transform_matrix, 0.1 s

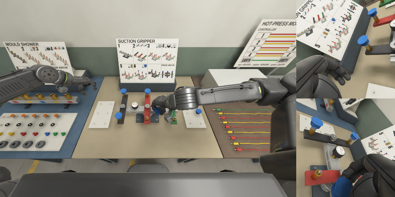R 388 -51 201, 0 -1 -100, 71 71 -1, 24, tips 13 20 104, 20 57 105, 5 57 105, -9 36 47, -18 35 43. L 507 330 221, 0 0 -100, -77 64 0, 40, tips 13 -13 105, 20 -66 106, 5 -66 106, -8 -33 56, -18 -33 50. Base. Head 0 52. Camera 129 1 641, 61 0 -79, 0 -100 0
right matrix: -0.709 0.706 -0.004 0.388 0.706 0.709 -0.008 -0.051 -0.003 -0.008 -1.000 0.201; gripper: 0.024; thumb: 0.013 0.020 0.104; index: 0.020 0.057 0.105; middle: 0.005 0.057 0.105; ring: -0.009 0.036 0.047; little: -0.018 0.035 0.043
left matrix: -0.643 -0.766 0.003 0.507 -0.766 0.643 0.002 0.330 -0.003 -0.001 -1.000 0.221; gripper: 0.040; thumb: 0.013 -0.013 0.105; index: 0.020 -0.066 0.106; middle: 0.005 -0.066 0.106; ring: -0.008 -0.033 0.056; little: -0.018 -0.033 0.050
base: 0.000 0.000 0.000
head: -0.002 0.909

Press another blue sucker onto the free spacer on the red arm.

right matrix: -0.709 0.705 -0.001 0.385 0.705 0.709 0.000 -0.001 0.001 -0.001 -1.000 0.192; gripper: 0.009; thumb: 0.014 0.034 0.101; index: 0.019 0.048 0.103; middle: 0.005 0.049 0.102; ring: -0.009 0.035 0.047
left matrix: -0.643 -0.766 0.003 0.507 -0.766 0.643 0.001 0.331 -0.003 -0.002 -1.000 0.221; thumb: 0.013 -0.012 0.104; ring: -0.008 -0.034 0.055; little: -0.017 -0.033 0.049
head: 0.001 0.907
